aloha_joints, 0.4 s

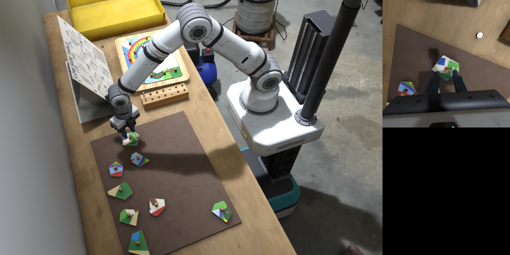R joints 5 39 99 0 42 56, 615 -48 927, 0 0 -100, -87 -49 1, 30. Torso joints 543. Base. Camera 652 827 2078, -20 -56 -80, -94 34 -1
[0.084, 0.681, 1.726, -0.004, 0.738, 0.982, 0.28, 0.543, 0.000, 0.000, 0.000]

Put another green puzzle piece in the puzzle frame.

[0.085, 0.688, 1.729, -0.002, 0.726, 0.979, 0.28, 0.542, 0.000, 0.000, 0.000]
